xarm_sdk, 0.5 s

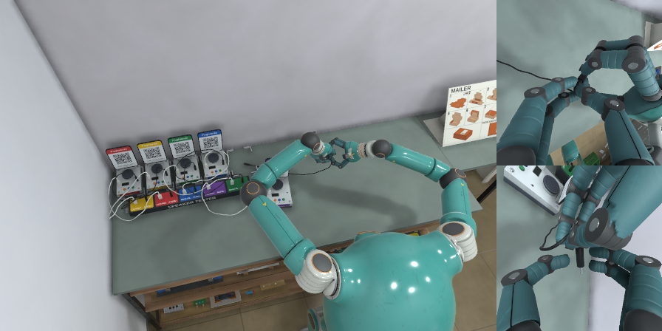R 596 -30 187, 49 64 -59, 68 14 72, 25, tips 0 -21 129, 12 21 131, -12 20 131. L 570 -14 202, 21 -52 -83, -16 -85 50, 0, tips 0 0 145, 12 -10 145, -12 -4 146. Base. Camera -256 503 1388, 58 -12 -80, -21 -98 -1
right.set_servo_cartesian([595.7, -29.6, 187.4, 129.0, -21.5, 125.9])
right.set_gripper_position(167)
right.move_thumb(0.0, -21.3, 129.0)
right.move_index(11.5, 20.8, 130.9)
right.move_middle(-11.5, 20.3, 130.9)
left.set_servo_cartesian([569.9, -14.3, 202.2, 148.9, -15.3, -1.6])
left.set_gripper_position(0)
left.move_thumb(0.0, 0.1, 144.6)
left.move_index(11.5, -10.1, 145.5)
left.move_middle(-11.5, -3.8, 145.8)
base.move(0.0, 0.0, 0.0)

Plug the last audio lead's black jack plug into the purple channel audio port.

right.set_servo_cartesian([595.6, -29.4, 187.5, 129.0, -21.7, 125.8])
right.set_gripper_position(75)
right.move_thumb(0.0, -13.6, 129.8)
right.move_index(11.5, 12.9, 131.0)
right.move_middle(-11.5, 12.4, 131.0)
left.set_servo_cartesian([569.8, -14.3, 202.2, 148.9, -15.3, -1.6])
left.move_thumb(0.0, -17.9, 133.6)
left.move_index(11.5, 3.2, 139.4)
left.move_middle(-11.5, 11.3, 138.8)
base.move(0.1, 0.1, 0.0)
